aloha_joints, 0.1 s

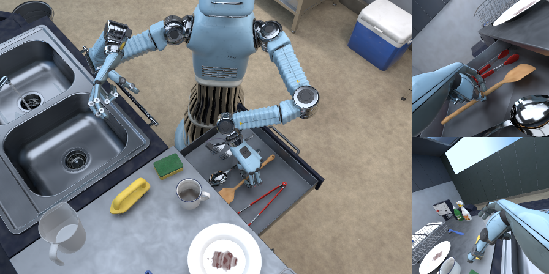R joints 36 67 32 129 -118 91 -84, 515 -305 401, 51 71 -49, 82 -58 1, 108, tips 16 23 126, 26 155 127, 7 155 127, -9 63 72, -21 60 62. L joints 87 46 -84 109 45 -106 129, 567 137 40, 2 -4 -100, -68 -74 2, 4, tips 15 -75 126, 26 -95 128, 6 -96 128, -10 -64 58, -22 -62 51. Torso joints 312. Camera 1256 -2 1430, -53 -2 -85, -8 100 3
[1.510, 0.799, -1.468, 1.901, 0.791, -1.850, 2.259, 0.04, 0.015, -0.075, 0.126, 0.026, -0.095, 0.128, 0.006, -0.096, 0.128, -0.010, -0.064, 0.058, -0.022, -0.062, 0.051, 0.627, 1.176, 0.561, 2.250, -2.058, 1.588, -1.465, 1.00, 0.016, 0.023, 0.126, 0.026, 0.155, 0.127, 0.007, 0.155, 0.127, -0.009, 0.063, 0.072, -0.021, 0.060, 0.062, 0.312]

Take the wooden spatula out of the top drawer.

[1.630, 0.852, -1.528, 1.957, 0.903, -1.829, 2.292, 0.00, 0.018, -0.088, 0.121, 0.023, -0.086, 0.124, 0.006, -0.087, 0.125, -0.010, -0.064, 0.058, -0.021, -0.062, 0.050, 0.625, 1.174, 0.561, 2.251, -2.060, 1.588, -1.466, 1.00, 0.016, 0.023, 0.126, 0.026, 0.155, 0.127, 0.007, 0.155, 0.127, -0.009, 0.062, 0.072, -0.020, 0.060, 0.063, 0.312]
